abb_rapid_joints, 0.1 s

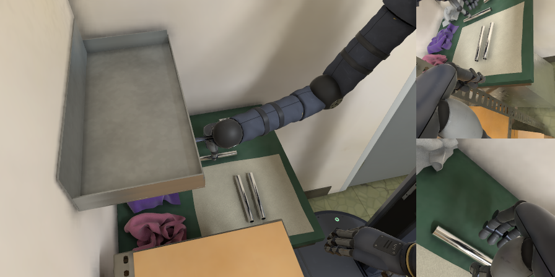R joints 24 4 -15 71 -26 -103 101, 535 -285 47, -1 0 -100, -7 -100 0, 34, tips 15 22 124, 21 71 125, 4 71 126, -13 71 122, -28 73 109. L joints 49 66 -89 130 47 -37 9, 340 152 143, 0 0 -100, -45 89 0, 96, tips 15 12 123, 21 -106 124, 4 -106 125, -13 -107 122, -28 -104 102. Torso joints 916. Camera 713 286 818, -18 -62 -76, -96 28 -1
T_ROB_R: MoveAbsJ [24.4,4.2,-14.7,70.6,-26.3,-102.6,100.9], vmax, fine, tool0;
T_ROB_R: g_MoveTo 33.6;
T_ROB_R: Set_thumb [14.6,22.2,124.2];
T_ROB_R: Set_index [21.3,70.8,125.4];
T_ROB_R: Set_middle [3.9,70.9,125.5];
T_ROB_R: Set_ring [-12.8,71.3,121.7];
T_ROB_R: Set_little [-28.0,72.9,109.2];
T_ROB_L: MoveAbsJ [48.7,66.4,-88.7,129.9,46.7,-36.9,9.4], vmax, fine, tool0;
T_ROB_L: g_MoveTo 96.0;
T_ROB_L: Set_thumb [15.0,12.0,123.1];
T_ROB_L: Set_index [21.1,-105.6,124.2];
T_ROB_L: Set_middle [4.0,-106.2,125.3];
T_ROB_L: Set_ring [-12.5,-106.9,121.5];
T_ROB_L: Set_little [-28.1,-104.4,102.2];
Set_torso [915.6];

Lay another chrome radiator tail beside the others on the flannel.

T_ROB_R: MoveAbsJ [24.4,4.2,-14.8,70.4,-26.3,-102.4,100.9], vmax, fine, tool0;
T_ROB_R: g_MoveTo 33.3;
T_ROB_R: Set_thumb [14.8,22.6,124.9];
T_ROB_R: Set_index [21.2,70.9,125.3];
T_ROB_R: Set_middle [3.9,70.1,125.5];
T_ROB_R: Set_ring [-12.7,71.4,121.7];
T_ROB_R: Set_little [-27.9,73.0,109.2];
